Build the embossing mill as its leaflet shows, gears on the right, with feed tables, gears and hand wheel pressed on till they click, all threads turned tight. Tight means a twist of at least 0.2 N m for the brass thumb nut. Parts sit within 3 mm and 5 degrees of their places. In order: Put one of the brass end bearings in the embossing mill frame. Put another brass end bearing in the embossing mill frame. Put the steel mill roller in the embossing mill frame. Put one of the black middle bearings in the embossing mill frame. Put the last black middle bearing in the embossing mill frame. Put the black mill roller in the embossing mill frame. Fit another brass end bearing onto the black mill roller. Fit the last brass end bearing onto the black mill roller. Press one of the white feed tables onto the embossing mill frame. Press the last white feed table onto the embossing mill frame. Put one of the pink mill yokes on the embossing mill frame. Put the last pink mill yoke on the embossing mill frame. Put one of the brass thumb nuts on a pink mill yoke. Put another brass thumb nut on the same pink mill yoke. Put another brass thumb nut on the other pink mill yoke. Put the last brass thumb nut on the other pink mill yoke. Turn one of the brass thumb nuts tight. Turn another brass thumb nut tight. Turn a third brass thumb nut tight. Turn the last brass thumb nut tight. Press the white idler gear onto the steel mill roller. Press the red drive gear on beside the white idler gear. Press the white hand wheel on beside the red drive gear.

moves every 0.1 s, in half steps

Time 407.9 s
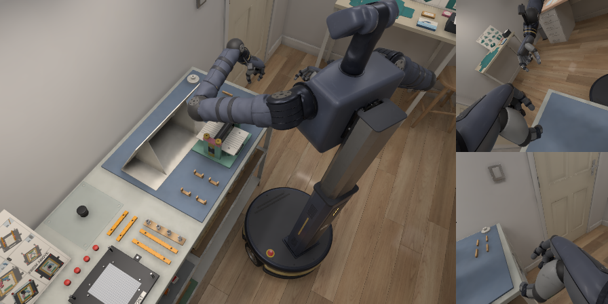C555 R602766541426564479473500596032t514514624i515579625m506543574r490540566l479539559e719724502 L545750526499600500410499457018t515477624i515430626m507456574r490459566l479461560e487718450

hold
hold
hold
hold
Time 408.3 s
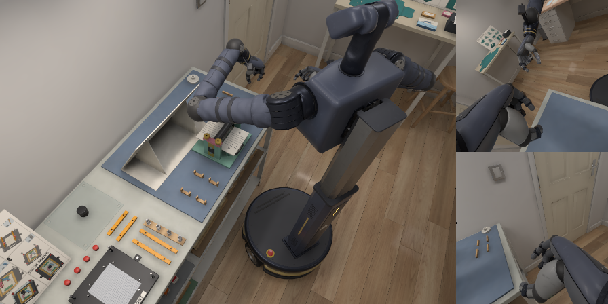C555 R602766541426564479473500596032t514514624i515579625m506543574r490540566l479539559e719724502 L545750526500600500410500457018t515477624i515430626m507456574r490459566l479461560e487718449

R500510500e500510500 L500510500e500510500
R500524500e500526500 L500526500e500526500
R500540500e500540500 L500540500e500540500
R500550500e499548497 L500550500e501546498
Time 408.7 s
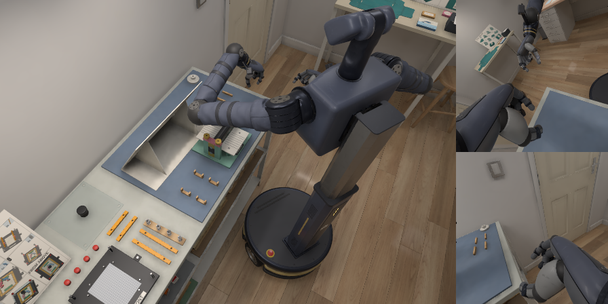C555 R601773541426564479473501596032t514514624i515579625m506543574r490540566l479539559e719729502 L545756526500600500410500457018t515477624i515430626m507456574r490459566l479461560e487722449

R500554500e497550497 L500554500e501548498
R500550500e499548497 L500550500e501546498
R500542500e500542500 L500542500e500544500
R500538500e501540503 L500538500e500540500
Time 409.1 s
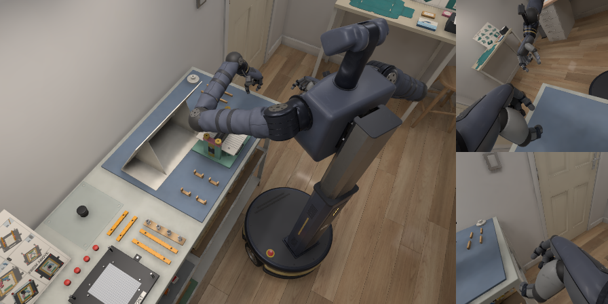C555 R601783541426564479473500596032t514514624i515579625m506543574r490540566l479539559e719739501 L545767526500600500410500457018t515477624i515430626m507456574r490459566l479461560e487732449

R500528500e502534505 L500528500e499536502
R500514500e503518503 L500512500
hold
hold
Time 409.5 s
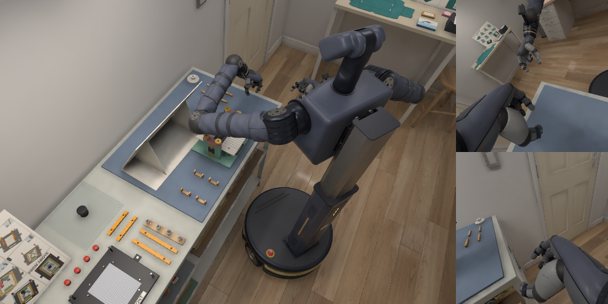C555 R602786541426564479473501596032t514514624i515579625m506543574r490540566l479539559e719743502 L545769526500600500410500457018t515477624i515430626m507456574r490459566l479461560e487737449

R501500498 L501502498
hold
E502499
E518498
